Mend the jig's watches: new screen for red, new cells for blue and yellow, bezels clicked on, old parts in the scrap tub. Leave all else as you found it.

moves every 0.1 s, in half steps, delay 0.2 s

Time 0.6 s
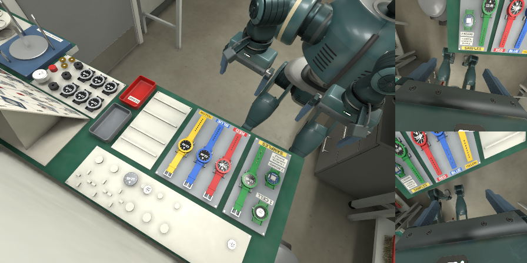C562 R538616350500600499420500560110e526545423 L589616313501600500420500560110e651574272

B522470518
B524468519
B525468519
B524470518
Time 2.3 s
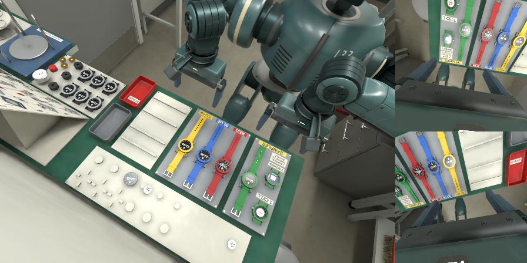C562 R508616337500600500413501550110e485545407 L562616306501600500414501550110e628574273

R500500500500500500460 L569500464
R500500500500500500468 L586500455
L601500447e616522504
L599500449e613520514
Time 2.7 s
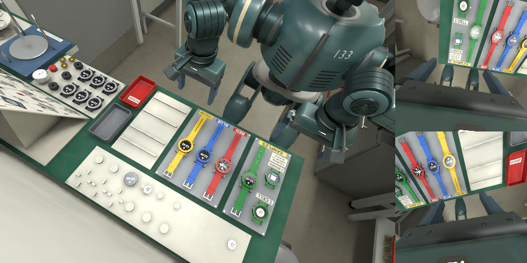C562 R507617337501600499413501550078e485545407 L574616300500600500414500550110e641576271

L591500452e601520521
L578500459
L563500467
L544500476
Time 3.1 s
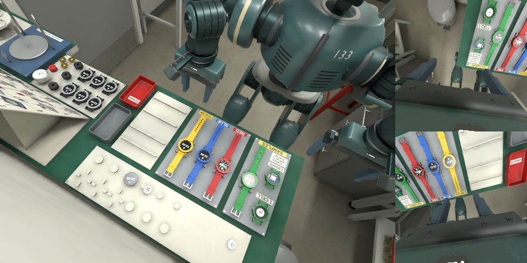C562 R508617337501600499413501550055e485545407 L595616289500600500414500550110e665581274

R500500500 L529500485
L515500491
hold
L500500500
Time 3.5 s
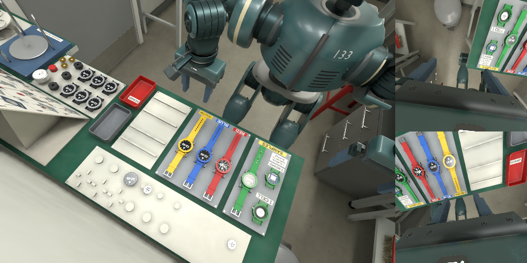C562 R507616337501600499413501550055e485545407 L606616283501600500414500550110e677584278

hold
hold
R498500500500502500500
R494498501498506500500
R486494505496514498500
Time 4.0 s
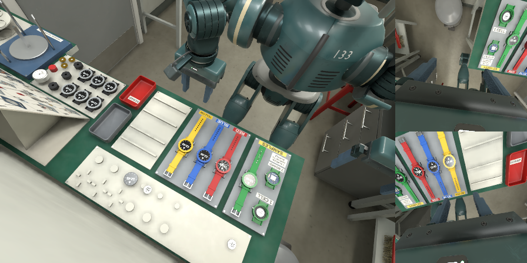C562 R508616337500600499413501550055e485545407 L606616283501600500414501550110e677585278

R479492506492522495500
R473490508491528493500
R469488511489534491500e494516546
R465488513489540489500
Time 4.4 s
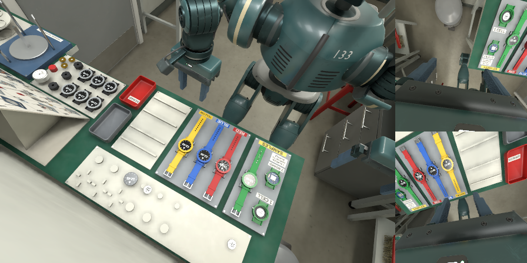C562 R505615337502600496419504558055e484547411 L606616283501600500414501550110e677585278

R465490515487544487500
R463492515485548483500
R465496515484552476500e489550561
R469500513484554473500e489556559
